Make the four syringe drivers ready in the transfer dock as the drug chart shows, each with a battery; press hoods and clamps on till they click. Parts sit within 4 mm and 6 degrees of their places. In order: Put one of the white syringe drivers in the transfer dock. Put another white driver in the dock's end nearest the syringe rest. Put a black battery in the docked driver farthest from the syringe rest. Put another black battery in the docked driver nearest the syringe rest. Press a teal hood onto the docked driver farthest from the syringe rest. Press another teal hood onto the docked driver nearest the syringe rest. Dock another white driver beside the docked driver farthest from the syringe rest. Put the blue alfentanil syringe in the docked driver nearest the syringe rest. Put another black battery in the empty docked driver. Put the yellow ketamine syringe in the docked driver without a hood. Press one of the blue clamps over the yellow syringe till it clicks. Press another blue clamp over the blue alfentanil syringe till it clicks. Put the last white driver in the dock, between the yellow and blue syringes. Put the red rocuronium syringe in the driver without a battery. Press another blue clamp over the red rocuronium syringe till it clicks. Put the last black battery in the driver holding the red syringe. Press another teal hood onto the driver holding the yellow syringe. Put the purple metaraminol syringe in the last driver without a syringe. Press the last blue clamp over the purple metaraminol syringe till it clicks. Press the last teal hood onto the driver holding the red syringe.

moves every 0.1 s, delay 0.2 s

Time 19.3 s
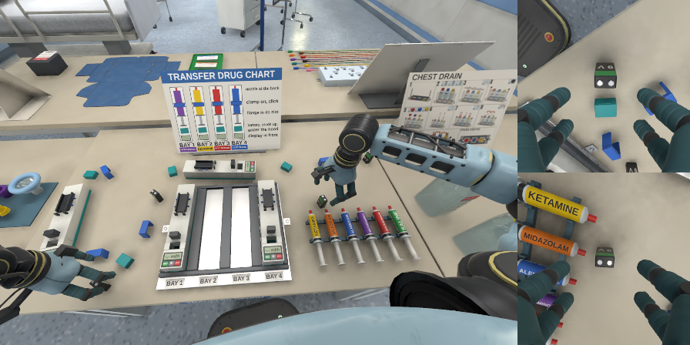C552 R550630336500600500463500593065t519460631i519540631m481540631r481460631e608565287 L395633277507599514412499547064t519540631i519460631m481460631r481540631e371546203

hold
hold
hold
Rt500506500i500494500m500494500r500506500 L499508500t500494500i500506500m500506500r500494500
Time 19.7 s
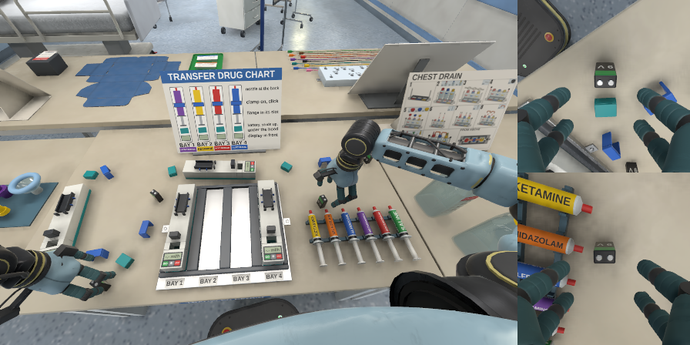C552 R552633336500600500466500594065t519460631i519540631m481540631r481460631e608565287 L395633277507599514412499547064t519540631i519460631m481460631r481540631e371546203

Rt500512500i500488500m500488500r500512500 L499515501t500488500i500512500m500512500r500488500
Rt500512500i500488500m500488500r500512500 L499521500t500488500i500512500m500512500r500488500
R500501500t500503500i500496500m500496500r500504500 L500522500t500497500i500505500m500505500r500495500
R500508500t500512498i500481496m500481496r500519496 L500516499t500488497i500519495m500520495r500481495
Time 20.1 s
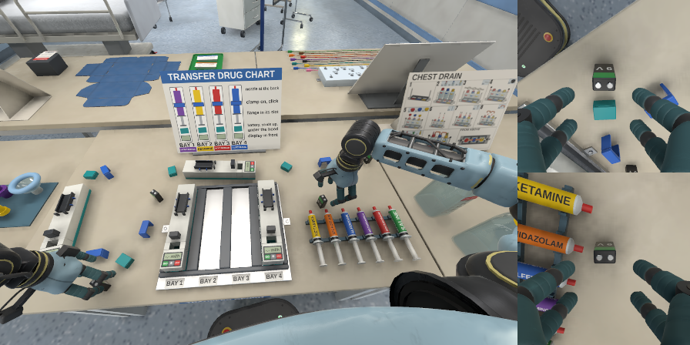C552 R552633336500600500465500594047t519469631i519532631m481532631r481468631e608565287 L395636278507599514412500547046t519531631i519468631m481468631r481532631e370547204

R500515500t500504500i500493499m500493499r500507499 L501509499500501500500t500496499i500506499m500507499r500493499
R500520500t500515497i500478494m500478494r500522494 Lt500485496i500520494m500520494r500480494
R500521500t500497501i500505501m500505501r500495501 Lt500503502i500495502m500494502r500505502
R500515500r500493502 Lr500507502
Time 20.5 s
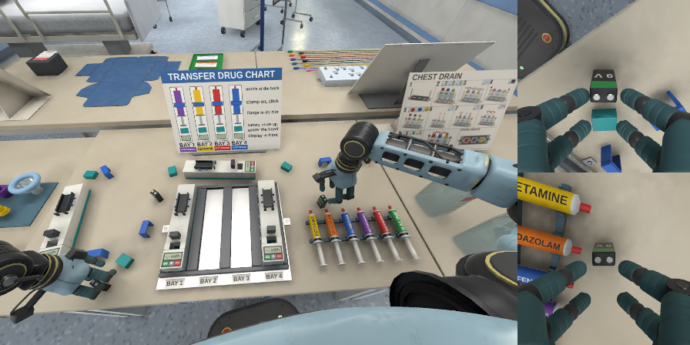C552 R551638337500600500465500594021t519480629i519517629m481517629r481483628e608567287 L395640277507599514412500548023t519521629i519482628m481483628r481517628e370549206

Ri500511503 Lt500507502i500490503
Ri500507502 Li500494501
R501501499i500503501 Lt500501500i500498501
Ri500501500
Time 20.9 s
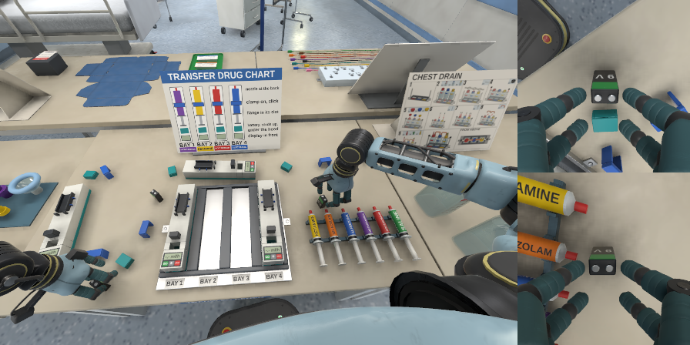C552 R551641337500600500465500594037t519473631i519527631m481526631r481474631e607568287 L395640277507599514412500548038t519527631i519473631m481474631r481526631e370549206

Li500501500
Rt500504500i500495500m500496500r500505500 Lt500495500i500506500m500505500r500495500
R500500499 L500499500500499500500t500495500
Rt500504500i500495500m500496500r500505500 Lt500495500i500506500
Rt500504500i500495500m500496500r500505500 Lt500495500i500506500m500505500r500495500
Rt500504500i500495500m500496500r500505500 L500500499500500500500t500495500m500505500r500496500
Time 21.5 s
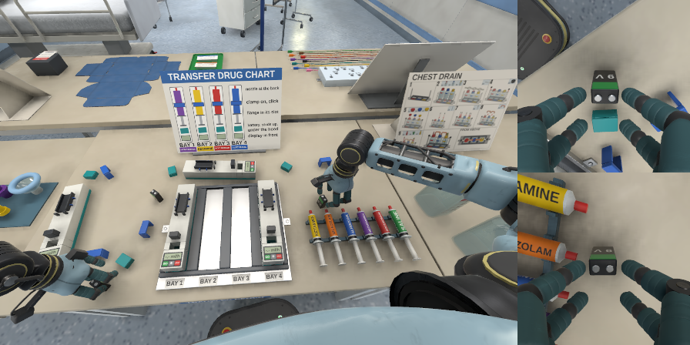C552 R552641337500600500465500594030t519477631i519523631m481523631r481477631e607568287 L395640277507599514412500547029t519523631i519477631m481477631r481523631e370549206

Rt500504500m500496500 Lt500493498i500511496m500511497r500490497
Rt500504499i500493498m500494499r500507498 L500500499500501500500t500485494i500523490m500522491r500478491
Rt500513495i500479491m500481492r500520491 L500499499t500482492i500529485m500526487r500474487
R500497499t500520491i500468483m500471485r500530484 L501497499t500485494i500524489m500516492r500484492
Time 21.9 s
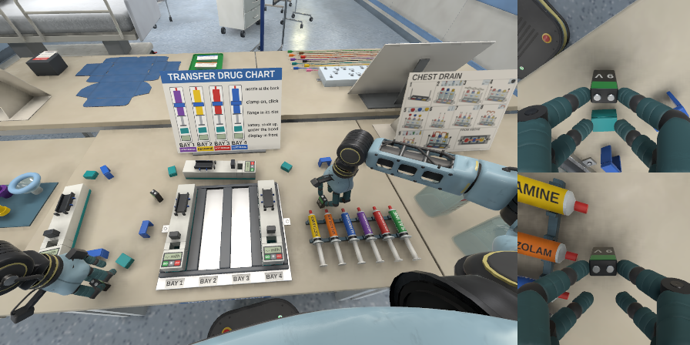C552 R551641337500600500465500594024t519480631i519520631m481519631r481482631e607568287 L395640278507599514412500547022t519519631i519481631m481485630r481516630e370549206

R500489499t500518492i500472486m500478489r500522488 L501489499500502500500t500486495i500522491m500507497r500493497
R500479499500498500500t500517494i500474488m500488495r500511495 L502480500500504500500t500489496i500519493m500504499r500496499
R498466497500493499500t500514495i500477490m500491496r500508496 L504475500499510500500t500490497i500517494m500502500r500498500
R494456495500488498500t500513496i500479492m500493498r500506498e501488503 L506474501498517500500t500491497i500516494m500501500r500499500
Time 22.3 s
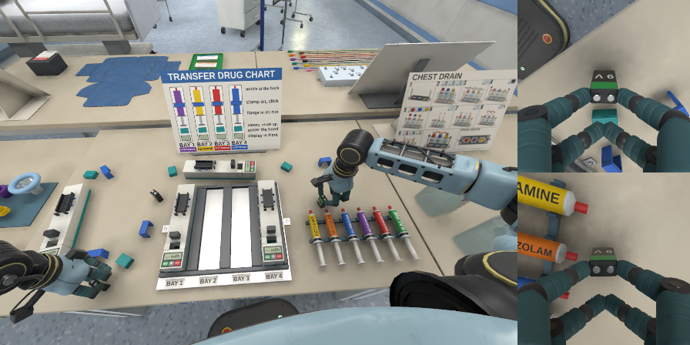C552 R551640337500600500465500594020t519482630i519518631m481507626r481496626e608567287 L395639277507599514413500548020t519518630i519482631m481494626r481506626e370548205

R489453492500482497500t500511496i500481492m500495498r500505498e499488506 L509477502498522500500t500493498i500514495m500499500r500500501
R484456488500478496500t500510497i500483494m500497499r500503499 L510481503498525500500t500494498i500512496m500498501r500502501
R479462485500476495500t500509497i500484494m500498499r500502499 L511485503498526500500t500494499i500511497m500497501r500503501
R474468481500475495500t500508498i500486495m500499500r500501500 L512488503498526500500t500495499i500510497m500497501r500503501
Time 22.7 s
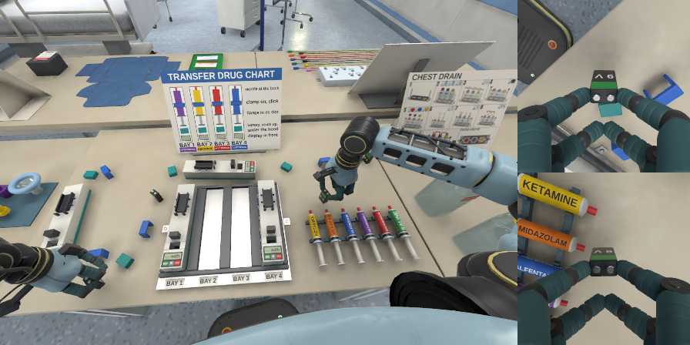C552 R549627335502600500454500589021t519482630i519518631m481507627r481495627e608564288 L397631278509599511422501562021t519519631i519481631m481493627r481507627e370547205

R469475478500475495500t500507498m500501500r500500501 L513490503498526501500r500503501
R466481476500475495500i500487496r500499500 L515492504498526501500i500509497m500497501
R464488475501475496500t500507498i500488496m500501500r500499500 L516493504498526501500r500502501
R463492474501475496500i500489496m500501500r500499500 L516494504498526501500t500495499i500508498r500502501
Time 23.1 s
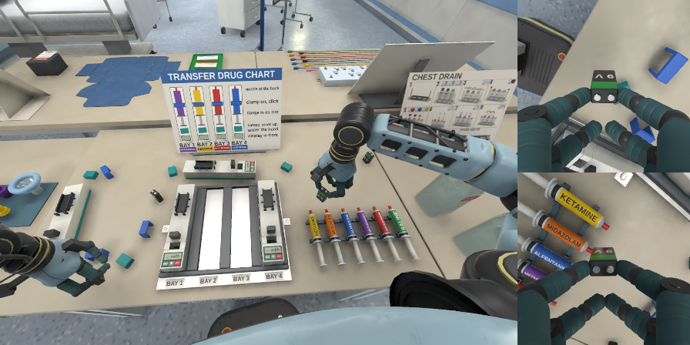C552 R542618330507600502433503574021t519481630i519518631m481508628r481494628e604565293 L400628279511599506442502581022t519519631i519481631m481490628r481510628e369549208

R462496473501475496500t500506499i500489497m500501501r500499501 L517495504498526501500
R462497473502475496500 L517495504498527501500
R462499473502475496500t500507498e468510525 L517495504498527501500
R462499473502475497500e467502526 L517496504498527502500t500496499i500507498m500498501r500502500
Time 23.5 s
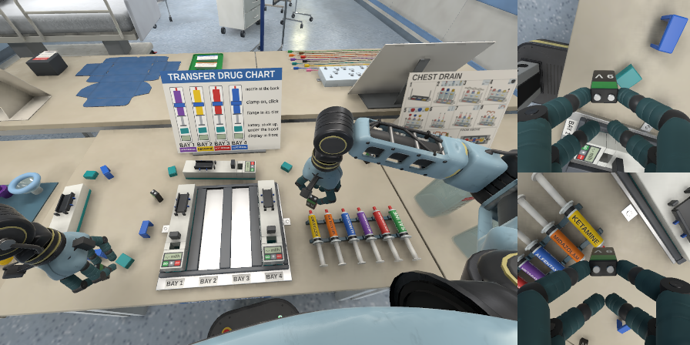C552 R530615322510599506416506553022t519481631i519518631m481510628r481493628e597569300 L405626280511599500466503594022t519519631i519481631m481488629r481512629e369553213

R462500473503475497500t500505499i500492498m500503501r500497501e464492528 L517496504499526502500i500506498
R462499473503474497500t500504499i500493498m500504501r500496501e463486529 L517496505499526502500t500497499m500497501r500503500e501511523
R463500473503475497500t500503499i500494498m500505501r500495501e460481528 L517495504499526502500r500502501
R463501473503475497500t500502499i500495498m500504501r500496501e458482526 L517495504499526502500t500496499i500507498m500499500r500501500
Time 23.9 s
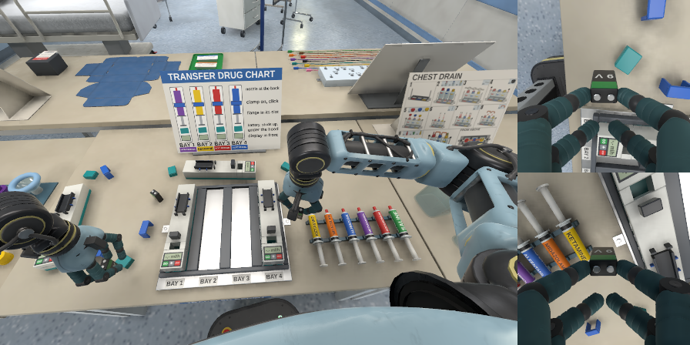C552 R517615313512598512404509526022t519481631i519519631m481512629r481491629e586568308 L411625282508600495497505600022t519519631i519481631m481487630r481514629e368558219

R466509474503477498500t500503499e458490520 L517496504499526502500t500494498i500509497m500502499r500497499
R469518477502480498500t500505498i500491497m500498499r500502499e461499515 L518496504499526502500t500493498i500511497m500504499r500495499
R478525483501486499500t500509497i500486495m500493497r500507497 L518496504500526502500m500505499r500495499
R487526489t500510497i500484494m500490496r500509496 L518495504500527502500i500512496m500504499
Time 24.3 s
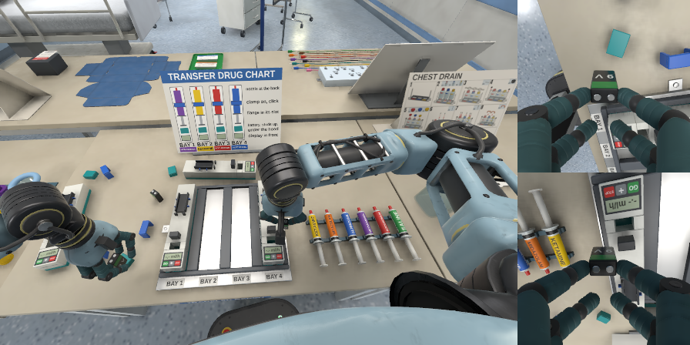C552 R507616307512598518401511505023t519480631i519519631m481515630r481487630e573565315 L415624283505600493521506597022t519519631i519481631m481486629r481514629e369560226

R495519494t500510497i500483494m500491497r500509497 L518495504500527502500i500510496m500501499r500499499
Rm500495498r500505498 L518495504500527502500t500495498i500508497m500498500r500502500
R500504498500499501500i500485495m500498500r500502500 L518496504500526502500t500496499i500507498m500496501r500504501
Rt500508498i500487495m500500501r500500501 L517496503500526503500t500497499i500506498
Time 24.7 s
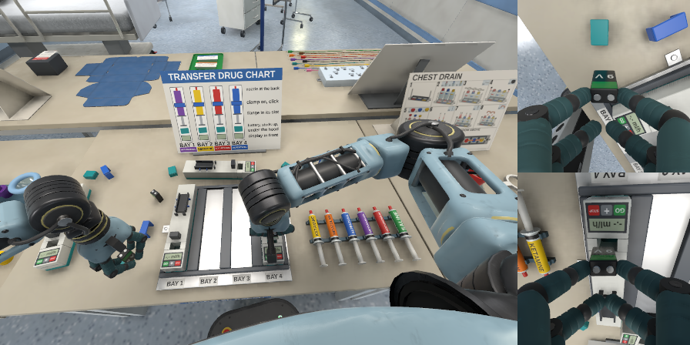C552 R503624303511597520401512495021t519481630i519518631m481508627r481494627e569567316 L420623285500600492548507588022t519519631i519481631m481490628r481510628e370563233

Rt500507498i500488496m500502501r500499501 L517496503501526503500t500495498i500509497m500500501r500501500
Rt500506499i500489497m500502501r500498501 L517496503501526502500t500493498i500511496m500503499r500497499
R501499500t500505499i500491497m500503501r500497501 L518496503501526502500t500492498i500513496m500505499r500495499
Rt500504499i500492498m500504501r500496501 L518496504501526502500t500491497i500514495m500505497r500494498
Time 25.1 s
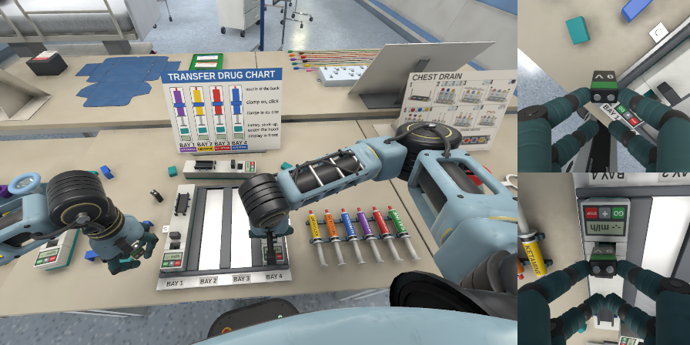C552 R502624303510597520401512495021t519481631i519518631m481509628r481494628e569568316 L425622286495600492570509571022t519519631i519481631m481488629r481513629e372566240

Rt500504499i500494498m500505501r500495501 L518495504501527502500t500492498m500503499r500496499
Rt500503499i500495498m500505501r500495501 L517495504501526502500t500493498i500512496m500500499r500500499
L517496503501526502500t500494498i500510497m500498501r500503501
Rt500505499i500491498m500499500r500501500 L518497503501526502500t500495499i500509498m500496502r500504502
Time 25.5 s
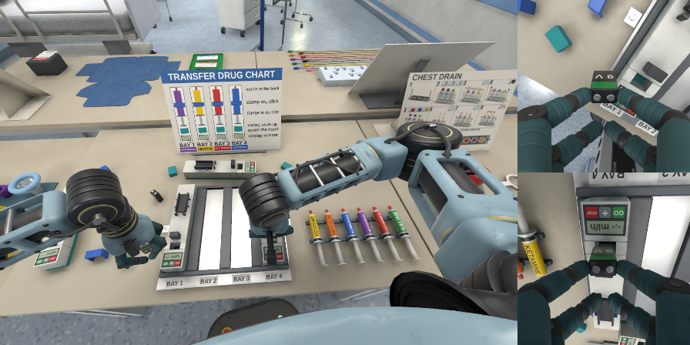C552 R502624303510597520401512495022t519480631i519519631m481513629r481489629e569568316 L430620287491599495587510549021t519519631i519481631m481492627r481508628e374568246

Rt500508498i500487496m500494498r500506498 L519501504502526502500i500508498
Rt500509497i500485495m500491497r500509497 L519505504502525501500
Ri500486495m500494498r500506498 L516513503502520501500t500495499r500502501
Rt500507498i500488496m500499500r500501500 L511518501501514500500t500496499i500507498m500497501r500503501
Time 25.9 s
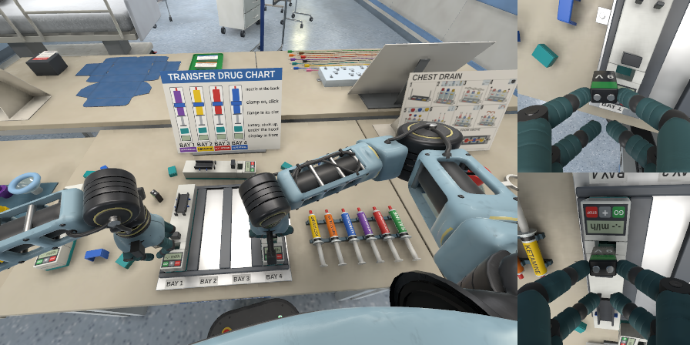C552 R502624303510597520401512495022t519481631i519518631m481510628r481492628e569568316 L436620289488599500597512520022t519519631i519481631m481489629r481511629e377569251

Rt500505498i500491497m500504501r500497501 L506516500t500497499i500505498m500496501r500504501
Rt500504499i500493498m500505502r500495502 Lr500504501
Rt500503499i500494498m500506502r500494502 Li500504499m500497501
L501501499i500506499m500499500r500501500
